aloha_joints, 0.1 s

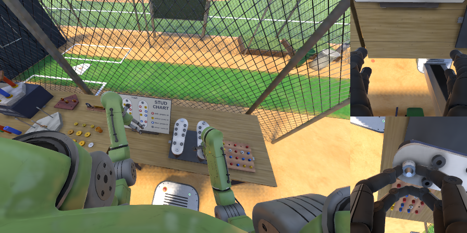R joints -18 -22 27 109 111 148 116, 359 -143 192, 4 -13 -99, 95 32 0, 15, tips 19 -14 146, 18 16 146, -18 5 141, -18 -4 141. L joints 26 -32 80 67 64 -152 128, 397 351 286, 0 0 -100, 0 -100 0, 126, tips 18 74 147, 18 -74 147, -18 -74 147, -18 74 147. Torso joints 828. Base. Camera 103 13 923, 56 10 -82, 18 -98 0
[0.452, -0.565, 1.389, 1.174, 1.111, -2.658, 2.230, 1.00, 0.018, 0.074, 0.147, 0.018, -0.074, 0.147, -0.018, -0.074, 0.147, -0.018, 0.074, 0.147, -0.315, -0.391, 0.473, 1.895, 1.939, 2.589, 2.017, 0.12, 0.019, -0.014, 0.146, 0.018, 0.016, 0.146, -0.018, 0.005, 0.141, -0.018, -0.004, 0.141, 0.828, 0.000, 0.000, 0.000]

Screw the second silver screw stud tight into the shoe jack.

[0.452, -0.565, 1.388, 1.175, 1.111, -2.658, 2.230, 1.00, 0.018, 0.074, 0.147, 0.018, -0.074, 0.147, -0.018, -0.074, 0.147, -0.018, 0.074, 0.147, -0.313, -0.375, 0.475, 1.881, 1.860, 2.685, 2.177, 0.00, 0.019, 0.025, 0.119, 0.018, -0.036, 0.104, -0.018, -0.034, 0.108, -0.018, 0.035, 0.108, 0.828, 0.000, 0.000, 0.000]
